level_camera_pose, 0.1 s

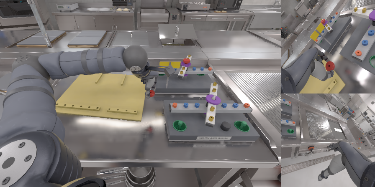R 516 149 3, 0 100 0, 66 0 75, 96, tips 15 -12 123, 21 106 124, 4 106 125, -13 107 122, -28 104 102. L 43 368 458, 0 100 0, -44 0 -90, 20, tips 15 -21 124, 15 -67 125, 7 -45 63, -10 -41 57, -22 -41 52. Base. Head 41 39. Camera 499, 0 64 77, 100 0 0
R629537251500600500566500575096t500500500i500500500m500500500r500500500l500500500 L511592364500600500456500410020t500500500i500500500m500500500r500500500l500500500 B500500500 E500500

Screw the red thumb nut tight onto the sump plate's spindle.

L524588361500600500462500408004t502487498i502513496r500498499l500500499
